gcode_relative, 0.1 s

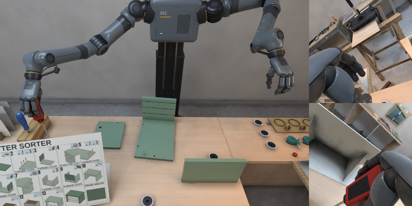R 632 -625 259, 9 -5 -100, 100 0 9, 32, tips -3 22 120, 25 66 124, 6 76 124, -14 66 121. L 556 421 339, 11 3 -99, -96 -26 -11, 36, tips 17 -21 124, 26 -73 125, 6 -73 124, -15 -74 121. Base. Camera 1287 -111 830, -78 0 -62, -1 100 1

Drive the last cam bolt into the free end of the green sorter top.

T1 G91 G1 X-2.9 Y7.1 Z8.0 A0.2 B0.2 C0.0 S17.5
T2 G91 G1 X0.0 Y0.0 Z0.0 A0.0 B0.0 C0.0 S36.2
